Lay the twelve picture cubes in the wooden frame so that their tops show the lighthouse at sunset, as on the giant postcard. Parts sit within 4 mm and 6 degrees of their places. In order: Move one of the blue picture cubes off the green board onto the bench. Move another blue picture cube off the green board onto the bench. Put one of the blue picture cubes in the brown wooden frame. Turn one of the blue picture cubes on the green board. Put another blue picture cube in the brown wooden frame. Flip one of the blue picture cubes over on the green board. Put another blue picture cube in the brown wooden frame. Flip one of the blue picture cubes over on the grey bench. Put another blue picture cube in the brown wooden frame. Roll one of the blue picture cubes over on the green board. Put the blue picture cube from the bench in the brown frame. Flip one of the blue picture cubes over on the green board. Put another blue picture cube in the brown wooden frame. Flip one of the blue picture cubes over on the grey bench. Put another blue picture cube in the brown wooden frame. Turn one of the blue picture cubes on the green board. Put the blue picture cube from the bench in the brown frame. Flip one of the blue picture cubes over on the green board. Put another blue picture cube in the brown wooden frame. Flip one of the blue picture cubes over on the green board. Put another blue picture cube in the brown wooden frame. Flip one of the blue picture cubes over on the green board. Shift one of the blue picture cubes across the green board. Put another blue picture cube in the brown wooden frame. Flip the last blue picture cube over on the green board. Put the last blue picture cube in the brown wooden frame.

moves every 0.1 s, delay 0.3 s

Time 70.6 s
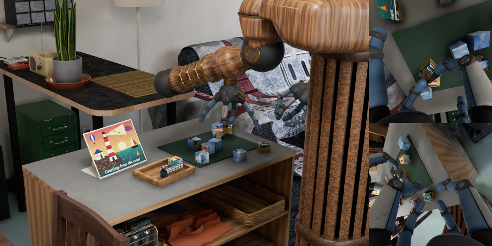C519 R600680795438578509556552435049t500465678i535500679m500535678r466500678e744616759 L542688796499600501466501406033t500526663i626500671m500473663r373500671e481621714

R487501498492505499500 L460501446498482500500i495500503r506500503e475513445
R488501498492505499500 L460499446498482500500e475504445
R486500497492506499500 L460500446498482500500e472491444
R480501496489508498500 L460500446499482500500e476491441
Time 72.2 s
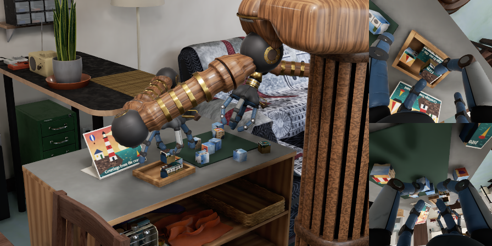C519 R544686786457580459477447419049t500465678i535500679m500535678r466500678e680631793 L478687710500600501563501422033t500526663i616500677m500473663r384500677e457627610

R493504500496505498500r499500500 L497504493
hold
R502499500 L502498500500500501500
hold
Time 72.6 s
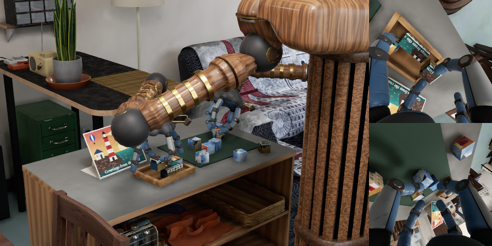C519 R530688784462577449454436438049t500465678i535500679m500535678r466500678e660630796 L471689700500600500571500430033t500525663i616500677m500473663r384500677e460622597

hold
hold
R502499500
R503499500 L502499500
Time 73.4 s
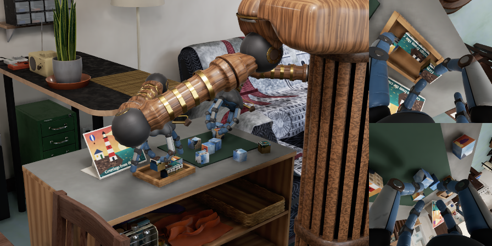C519 R530688784461576449454436439049t500465678i535500679m500535678r465500679e660631795 L471689700500600500571500430033t500526663i616500677m500473663r384500677e460622596

R501506500 L502501500
R501513500 L503503500501500500500
R501520499500499500500 L503506499
R502523499t500502500i497500500m500498500r502500500 L502508499
R502521499t500507500i492500500m500493500r508500500e494505497 L502509501
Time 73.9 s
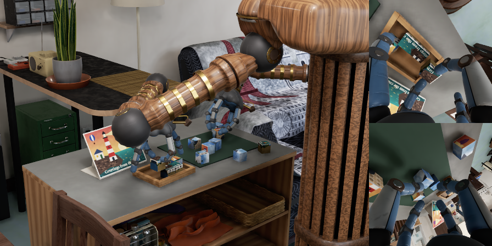C519 R530690785461576449454436439049t500465678i535500679m500535678r465500679e659631795 L471690700500600500571500430033t500526663i616500677m500473663r384500677e460622597

R501516500t500511500i489500500m500489500r511500500e495502499 L503508502
R501507501t500502499i495500498m500496498r504500498e496501499 L504507502
Rt500500501i499500499m500499500r501500500e497501499 L504506501
R502499499t500502501m500497501 L503505500
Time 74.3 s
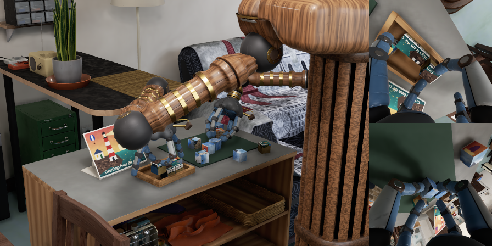C519 R530699784461576448454435439045t500468678i532500679m500533679r467500679e658635793 L472693700500600500571500430033t500526663i616500677m500473663r384500677e461624596

Rt500504500i494500499m500496500r506500499 L502505500
Rt500506497i489500496m500491496r511500496 L501505500
R501499500500500499500t500507496i486500494m500489494r514500494 L501506499
Rt500505497 L502508498
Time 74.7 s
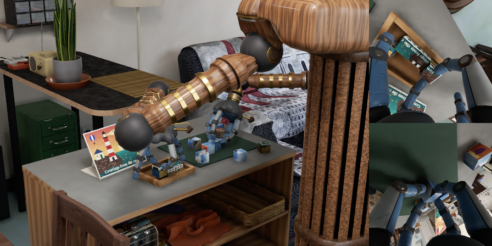C519 R530701785461576448454435439036t500471679i528500678m500528678r470500679e658635793 L473696701500600500571500430033t500525663i616500677m500473663r384500677e462625597

Ri487501494m500494497 L503508498
L502504499
L501501499
hold
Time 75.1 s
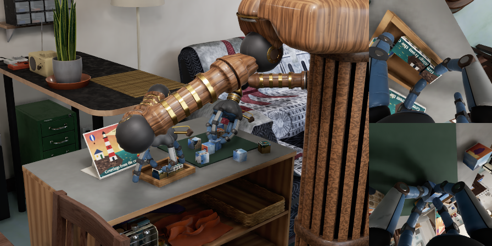C519 R530701784462577448454436439021t500480676i527499679m500520676r472500679e657635793 L473700701500600500571500430033t500525663i616500677m500473663r384500677e463627597

Ri486501494m500496498
R501498499 Lt500496498m500507496
R502493500500502500500 L501499500t500499499m500503499
R502486500499506498500 Lt500501500m500499500
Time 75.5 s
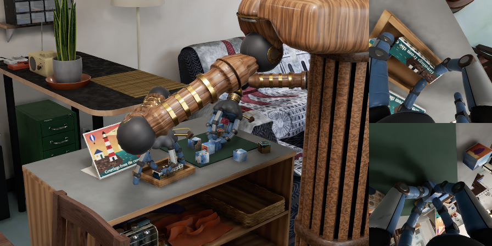C519 R530701784462577448454436439020t500480675i527499679m500520675r472499679e657635793 L473701701500600501571501430033t500525663i616500677m500473663r384500677e463627596

R504484501495513493500m500499500r513501494 L502498499t500502500m500498500
R506486502491521489500 Lt500502500m500497500
R507492502487529485500i486500493e511496502 Lt500503500m500497500
R508496502485534483500e512497502 L501499500t500505500i513500494m500496500r488500493
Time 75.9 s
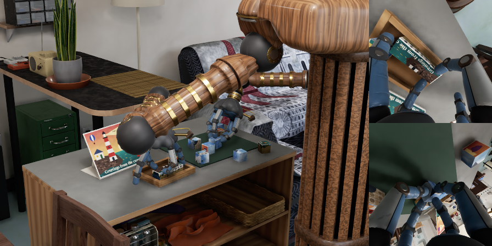C519 R530698785461577450450436441018t500480675i527499679m500518674r472500679e659634793 L473701701500600500571500430033t500526663i616500677m500473663r384500677e463627596

R509498503483536482500r514500494e513499500 Lt500505500i519500489r481500489
R509499504482537482500r514500493e512500499 L501498500i523500486r480500488
R510499504482537482500e512500499 L501497500i517500487r482500488
R509499503481537483500e513500499 Li512500491r488500491
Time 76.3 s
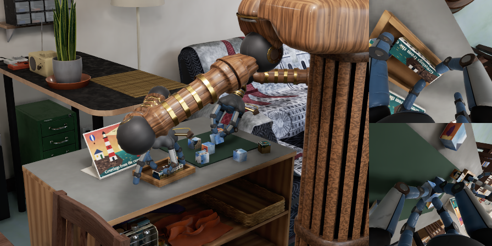C519 R532695786458577452424442472018t500481675i527499679m500518675r472500679e664633794 L473701700500600500571500430039t500529663i616500677m500470663r384500677e463627596

R509498503481537484500 L501497499r492500493
R509498503480537484500 Lr495500496
R510498503480537484500 L502497500i505500496
R509499503479538485500i486499493r513499493e513501497
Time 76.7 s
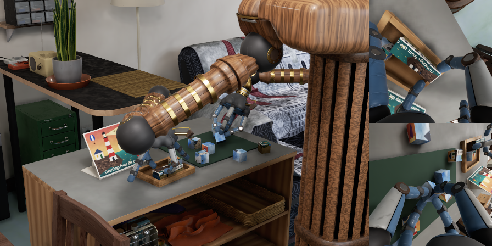C519 R536695788453577457414470541018t500481675i527499679m500518675r472500679e671632794 L473700701500600500571500430046t500533663i640500663m500468663r359500662e463627596

R509499503479538486500 L501498500
R509499503478537487500m500501500 L501498499
R509498503478537487500r514500493e512505494 L501497499
R509498503477537488500e512504495
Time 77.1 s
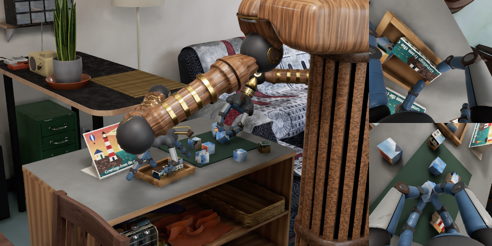C519 R539694789450577462442503582018t500481675i527499679m500518675r472500679e677633792 L473700701500600501571501430046t500533663i644500659m500468663r354500657e463627597

R509499503477537488500t500499500r514500494 L501497500
R510500503476537489500 L502497500
R509498503475537490500e511509490
R509501503477534490500t500501500m500500501 L502498499
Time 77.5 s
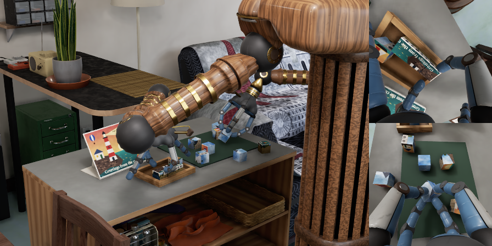C519 R542694791444576467506544590018t500480675i526499679m500519674r472499678e683635790 L473699701500600501571501430046t500533663i646500658m500468663r354500658e463627596

R507507502481528492500 L501497499
R505512501486521495500t500501500i493500497r507500497 L501497500
R504514501492512497500t500499500i499500500m500500499r501500500 L501497500500501499500
R502511500497505499500t500498500i501500500m500501499r499500500 L506494503502505498500
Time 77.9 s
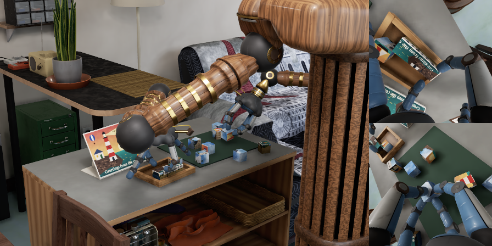C519 R546694793440575472556565552019t500480675i526498679m500519675r472499679e689639786 L473698701500600501571501430046t500533663i646500658m500468663r354500658e462626596

R501505499t500497500i502500500m500502499r498500500 L514487508504513496500
Rt500497500i502500499m500503500r498500499 L525484516509525493500
Rt500497500i503500499m500504500r498500499 L537486524515537490500e498497502
Rt500492502i506501500m500509503r495500500 L543490529519542490500e500502503
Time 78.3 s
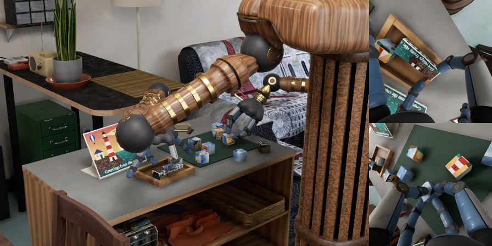C519 R547699794438574474568567529020t500479675i528498679m500519674r471499679e690644782 L474697701501600502569500428046t500533663i646500658m500468663r354500658e462626596

R501499500t500491502m500511503 L544491530522542492500
R501498500t500492502m500510503 L544492529524541493500
R501492500t500495502i502501500m500507502r499501500e499494506 L544492528526540495500
R501486500 L544492529529538497500e495496506
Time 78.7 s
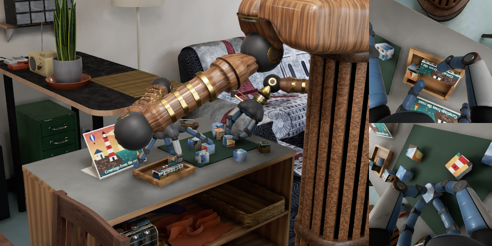C519 R547700794438574474568567529027t500476676i530498678m500522674r469499678e690644781 L486692710515598514534508406046t500533663i646500657m500468663r354500658e461625597

R496479503500498500500t500498501 L545492530531536500500e479470514
R490471507500495499500 L545492530532535503500e472460525
R481471514501491498500m500501501 L546495531531536507500e474469539
R469475524501486498500 L547499532527536514500e481488554
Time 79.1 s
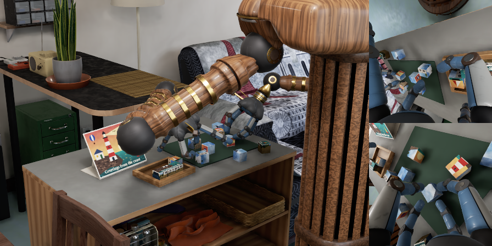C519 R547697794438574474569567529048t500466679i535500679m500534678r465500679e691642783 L508688725540585533471546416046t500533663i646500657m500467663r354500658e461627599

R461481529501484499500 L549503533522535521500e490510564
R462486527501485499500 L547505531515534525500e504534570
R468488523501486500500 L545506529510533527500e517549573
R477490516500489501500 L542507527507530526500e525548575
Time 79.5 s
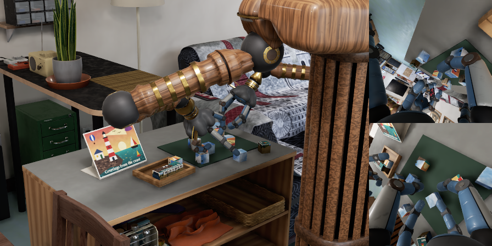C519 R538685800444576467566565539050t500465679i535500679m500535679r465500679e677632793 L528685740551575542430565470046t500533663i646500657m500467663r354500658e450614616

R487493509500494501500 L539507524504528523500e529540574
R492496506501497500500 L536507522502527521500e533533571
R495497505501498500500 L534507522501526520500e536527567
L531507520500525517500e534516563
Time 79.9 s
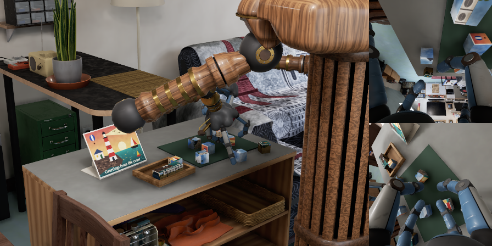C519 R524680810453576455556565552050t500465679i535500679m500535679r465500679e653622799 L546689753540586532409534522046t500533663i646500657m500467663r354500658e455631647

L530507519499525515500e526497564
L529506518499524514500
L529505518498525514500
L529506519496526513500
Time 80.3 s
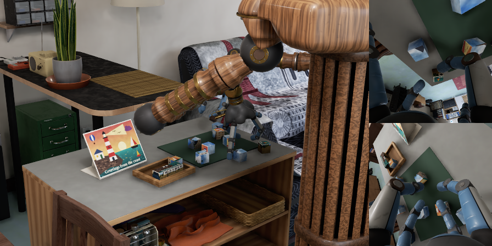C519 R521679812455576454554565554050t500465679i535500679m500535679r465500679e647620800 L559692762525595519419509559046t500533663i646500657m500467663r354500658e469641676

L530506520495527512500
L526505517496524510500
L520503512497517507500
L511501506498510504500
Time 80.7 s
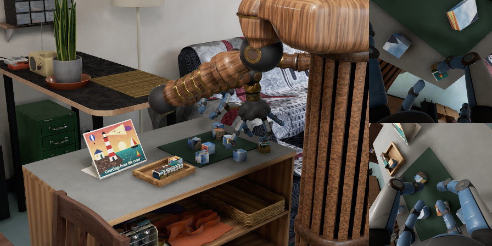C519 R521680812455576454554565554050t500465679i535500679m500535679r465500679e647620800 L571696770510599508448499585046t500533663i646500657m500467663r354500658e479631705

L503500501
hold
hold
L500499499
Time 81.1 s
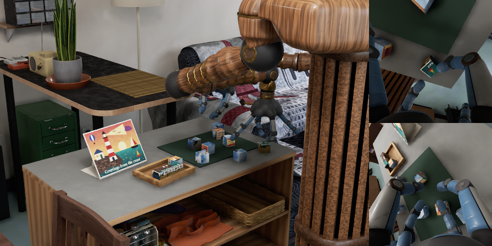C519 R521680812455576454554565554050t500465679i535500679m500535679r465500679e648620800 L580698776499600500473500596046t500533663i646500657m500467663r354500658e492624721

hold
L500500499
R500499498 L499502499500499500500
L499505499500498500500
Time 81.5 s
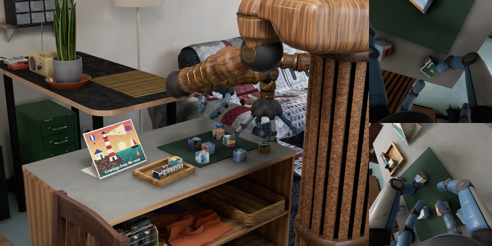C519 R521680812455576454554565554050t500465679i535500679m500535679r465500679e648620800 L580698776500600500474500596046t500533663i646500657m500467663r354500658e492624721

R499500497 L499510499500498499500
L500512499t500498500m500504500
L500510499t500492500m500505500
R500499498 L500506499t500491500m500505500
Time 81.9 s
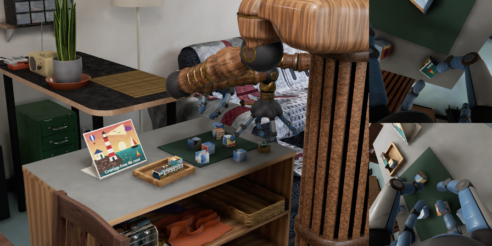C519 R521680812455576454554565554050t500465679i535500679m500535679r465500679e648620800 L580698777500600500473500596046t500533663i646500657m500467663r354500658e492625721

R500499497 L500503498500499500500t500494500m500505500
Lt500500499m500502499
R499500497 Lt500498498i497500503m500505497r502500502
Li494500505r505500504
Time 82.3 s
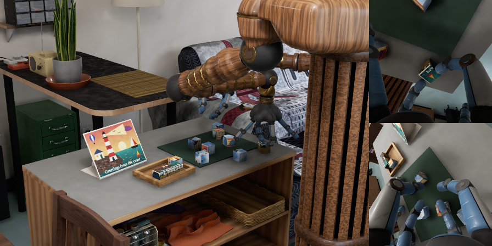C519 R521680812455576454554565554050t500465679i535500679m500535679r465500679e648621799 L580703777501600500471500596035t500527663i646500657m500471663r354500658e492627720

Lt500496498i493500506m500505497r506500505
R500499498 L499498499r506500505
R500499497 L499493499i494500505r507500505
L497485497500498500500i495500504r506500505
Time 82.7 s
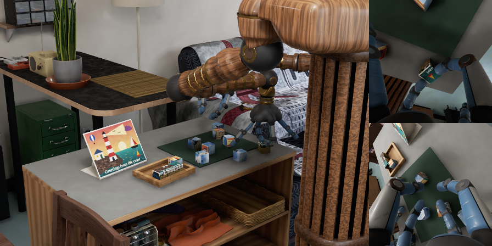C519 R520680811455576454554565554050t500465679i535500679m500535679r465500679e648621799 L580704777500600500471500596034t500527662i644500660m500473662r356500659e492627720

R499499497 L490473492500493500500t500496498i495500504m500506497r506500504
L480466486500486500500m500507497r506500504e479490489
R499500497 L468469479500478500500t500495497i497500502m500508496r504500503
R499500497 L457476472500471500500i497500502r507500504
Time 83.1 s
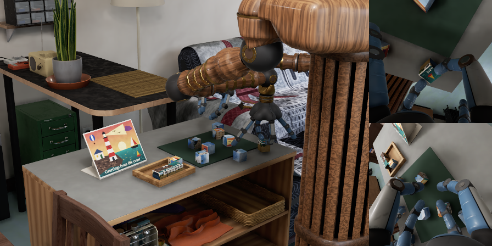C519 R520680811455576454554565554050t500465679i535500679m500535679r465500679e648621799 L579701776500600500469500595033t500526662i637500666m500473662r364500666e491626720

L450486468499466500500t500494496i497500502m500509495r507500504
R499499497 L446495465499463500500i495500503r504500503e464509449
L445500464499461501500r505500503e461496448
R500499498 L445500464499461501500i495500503r504500502e465497445
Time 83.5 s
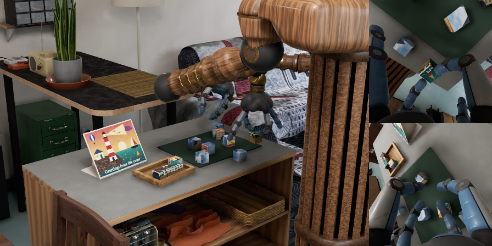C519 R520680810455576454554565554050t500465679i535500679m500535679r465500679e648621799 L566688768501600501441499581033t500526663i632500669m500473663r370500670e479625710

R501499498 L445499465499462500500i495500503r500500499e472503440
R500500497 L446500464498462500500i495500503r501500500e472493441
L445500464498462500500r503500501e476490439
R499501494 L445500464499462501500r506500503e484500435
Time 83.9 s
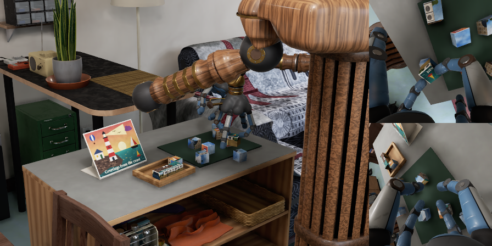C519 R520680810455576454554565554050t500465679i535500679m500535679r465500679e647621799 L545687755500600502410500543033t500526663i628500671m500473663r376500674e463627685

R492505479 L446500465499462501500e492507434
R484510463 L449500466499463500500i499500500r505500502
R480512457501500500500 L455500470499468500500e498497449
R482512460 L464501476499474501500e493483464
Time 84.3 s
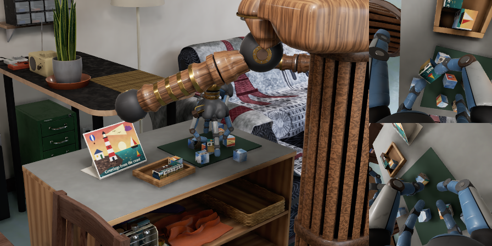C519 R519681808455576454554564554050t500465679i535500679m500535679r465500679e647622799 L519687737500600501402501479033t500526663i623500674m500473663r380500675e453626656

R487511471 L476504484499483501500i497500501e495486477
R493509483 L487506491499490500500
R499505493 L495504496i496500502
L500501499500499501500i496500502
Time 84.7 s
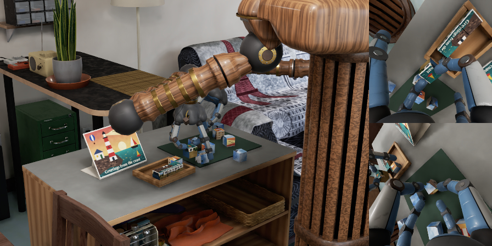C519 R511686791455577455554564555050t500465679i535500679m500535679r465500679e644626796 L499687724500600501424501435033t500526663i622500675m500473663r385500677e452625631

L501499500
hold
hold
R501500499
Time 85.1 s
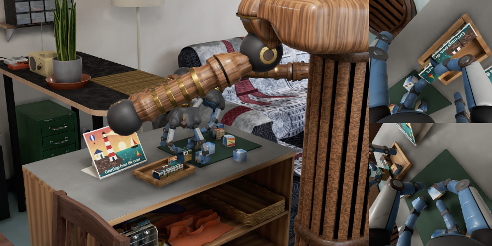C519 R509689787455577455554564555050t500465679i535500679m500535679r465500679e643628795 L495689722500600501430500429033t500526663i618500676m500473663r385500677e452624627

R501505499 L502501499
R502512499 L503503499
R502519499 L503506500
R502523499t500503500i497500500m500497500r503500500e496509494 L501508500
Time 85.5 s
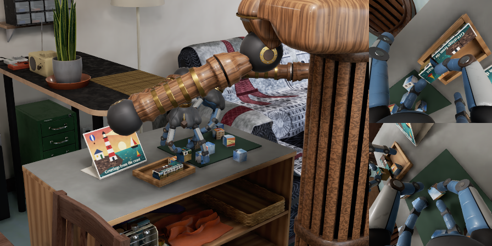C519 R509689787455577455554564555050t500465679i535500679m500535679r465500679e643628795 L495689722500600501430500429033t500526663i616500677m500473663r385500677e452624627

R502521499t500509500i492500500m500491500r508500500e496508495 L499509499
R501515500500500501500t500504500i498500500m500498500r502500500e496506496 L497508499
R501507500t500504498i493500497m500493497r507500497 L496507499
Rt500502500i498500500m500497500r502500500 L496506499500500500500
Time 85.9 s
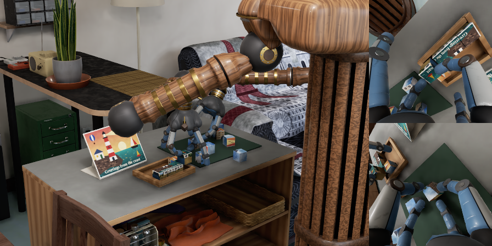C519 R509698787455577454554564554048t500466679i534500679m500534679r466500679e642632793 L495693722500600501430500429033t500526663i616500677m500473663r385500677e453626627

R502499499t500504500i496500500m500496500r504500500 L499505500
Rt500503501i502500501m500497501r498500501 L501505500
Rt500499500i499500500m500499500r501500500 L501506500
Rt500502498i494500497m500496497r505500497 L501506500
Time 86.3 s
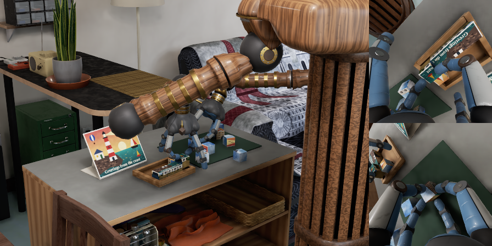C519 R509701787454576454554565554035t500472678i529500678m500528678r471500678e642633792 L493696722500600500430500429033t500526663i616500677m500473663r385500677e454627625

Rt500505497i489500495m500492495r511500495 L502506499
Rt500507496i487500494m500490494r512500494 L502506499
Rt500505498m500493497
Ri489500495r511500495
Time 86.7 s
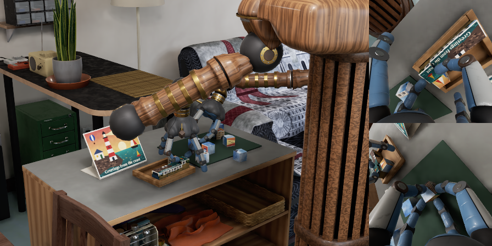C519 R509701787454576454554564554030t500475678i528500678m500524677r472500678e642633792 L493699722500600500430500429033t500526663i616500677m500473663r385500677e454628625

hold
hold
R501493500501499501500 Lt500496497m500507496
R501486500502497502500 Lt500499499m500502499
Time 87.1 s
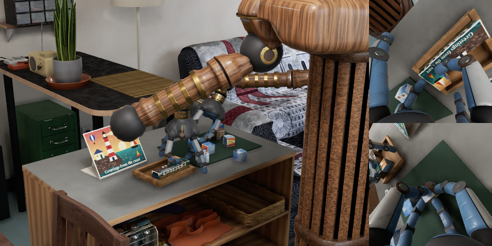C519 R509701787454576454554564554017t500480675i527500678m500518674r473500678e642633792 L493700722500600500430500429033t500526663i616500677m500473663r385500677e455628625

R502484500506490506500 Lt500501500m500499500
R502486500511481511500 Lt500502500m500498500
R501491500516473516500e498498500 Lt500502500m500497500
R501496500519468520500e497500499 Lt500506500i511500494m500494500r488500494
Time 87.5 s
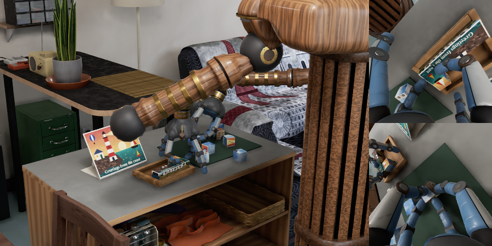C519 R509698787454576455552564556017t500480675i527500678m500517674r473500678e642632793 L493700722500600500430500429033t500526663i616500677m500473663r385500677e455628625

R501498500521465521500e497502498 L501498500i517500491r483500491
R502499500521464522500 Li517500490m500497500r483500490
R502499499521464522500e497503498 L502497499i516500489r484500489
R501498499522464522500 L502497499i513500490r486500490
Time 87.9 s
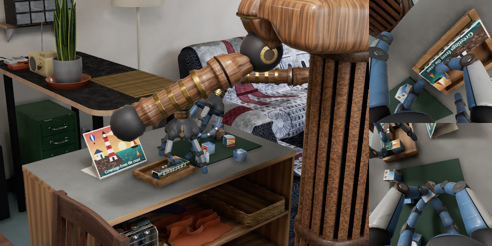C519 R509695787454576454503553585017t500480675i527500678m500517674r473500678e643632793 L493700722500600500430500429041t500530663i621500675m500469663r379500675e455628625

R501498499522464522500 L501497500i511500491
R501499499522464522500e497502498 L501497500i507500494r493500494
R501499500522465522500
R501498500522465522500 L502497500
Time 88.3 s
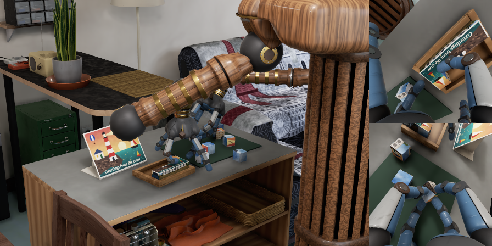C519 R509694787454576454443515581017t500480675i527500678m500517674r473500678e643633792 L493700722500600500430500429046t500533663i640500662m500467663r359500662e454628625

R502498499522464522500e497501499 Li501500499
R502498499522464522500 L501497499
R501499500522465522500e497501499 L501497499
R501499499522465522500 L501497500500500499500
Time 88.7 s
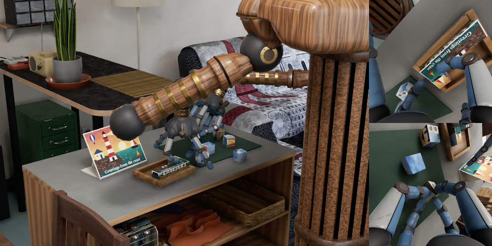C519 R509694787453575453413469537017t500480675i527499678m500517674r473500678e643635791 L493699722500600500430500429046t500533663i645500658m500467663r355500658e454628625

R502500499520468521500
R502506499517473517500e497503497 L501497500
R501511500513480513500i493500497r507500497e495502498
R501513500507489508500i499500500m500499500r501500500 L502497499
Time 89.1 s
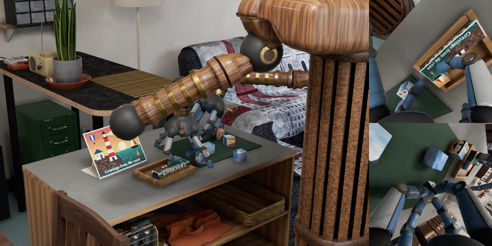C519 R509694787453575453422440482017t500480675i527499678m500517674r473500678e643635791 L493698722501600500430501429046t500533663i646500657m500467663r355500658e454628625

R502512499503495503500t500499500i501500500m500501500r499500500 L502494502502502500500
R502505499t500498500i502500500m500502500r499500500 L503484508506507497500
Rt500497500i502500499m500503500r498500499 L504477514511512495500
Rt500497500i502500499m500504500r497500499 L505476521517518493500
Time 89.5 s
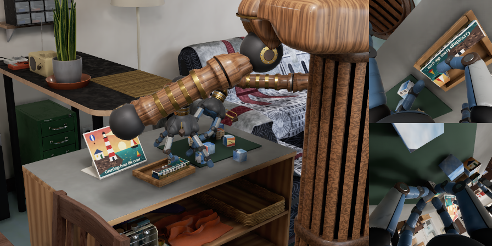C519 R509699787453574452446433449017t500480675i528499678m500517674r472500678e642638790 L493697722501600501430501429046t500533663i646500657m500467663r355500658e454627625

Rt500491501i506500500m500510502r494500500 L506476527522522493500
R501500500t500490503i505500501m500512504 L507476530525522494500
R501497500t500491503m500511504r497500501 L507476530526522495500
R501490499t500494502i501501501m500508503r499500501 L507476530527521496500
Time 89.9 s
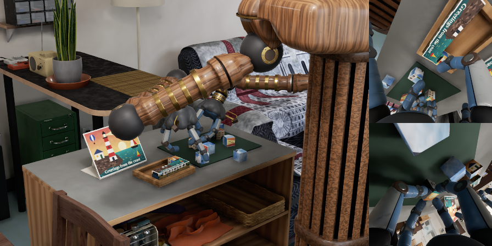C519 R509700787453574453447433448022t500477675i530499678m500520674r470500677e642638789 L495689729509598515419516444046t500533663i646500657m500467663r355500657e454626620

R504482498499502499500 L507479531526520499500
R510473494497506497500m500503501 L508485531522520503500
R518471489493513493500e522494507 L508493532515519508500e499508521
R528480482489521489500e533500503 L509505532504518514500e489498544
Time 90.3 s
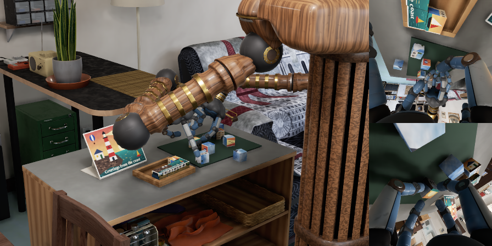C519 R509698787453574453447433448045t500467678i535499679m500532678r465500678e642638790 L498678743526586544408536484046t500533663i646500657m500467663r355500657e458630611

R536490476485526486500e539508497 L510514531496517518500e483488561
R540496473483529485500e541513492 L509517529492516518500e488493568
R541499472482529485500e541515489 L507518527489516518500e499503570
R541499471482530485500 L508519526488516517500e506506572
